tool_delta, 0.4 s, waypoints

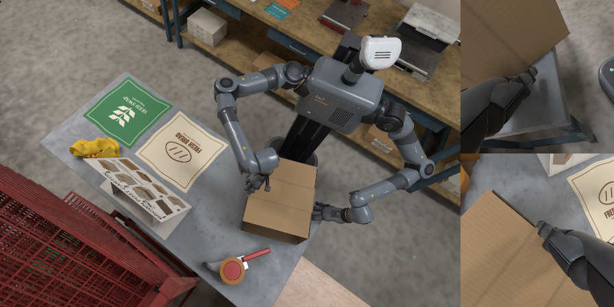R 224 1039 333, 65 74 -15, -72 67 18, 24, tips 58 103 74, 33 142 98, 6 147 107, -22 144 97. L 554 1291 271, 16 99 -4, 96 -17 -23, 28, tips 58 -104 74, 33 -140 101, 6 -157 97, -22 -145 97. Base. Camera 1299, 6 91 42, 100 -7 0

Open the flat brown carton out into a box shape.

R500498502498500500504t500500500i500501496m500507494r500499500 L500489499500500500498i500499498m500502501r500500500 B500500500
